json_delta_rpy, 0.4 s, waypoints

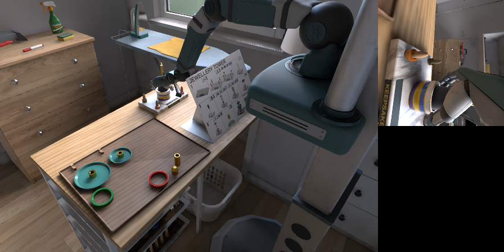R 769 -46 903, 46 -50 -73, 79 61 7, 81, tips 15 -1 124, 24 95 125, 6 94 125. Base. Camera -139 668 1534, 56 -56 -61, -71 -71 0

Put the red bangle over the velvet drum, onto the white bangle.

{"arm": {"position": {"x": -7.1, "y": 12.5, "z": 158.9}, "rotation": {"roll": -0.1, "pitch": 0.3, "yaw": 1.1}, "thumb": {"thumb_x": 0.3, "thumb_y": 0.1, "thumb_z": 0.0}, "index": {"index_x": -0.1, "index_y": 0.2, "index_z": 0.0}, "middle": {"middle_x": 0.0, "middle_y": 0.3, "middle_z": 0.8}}}
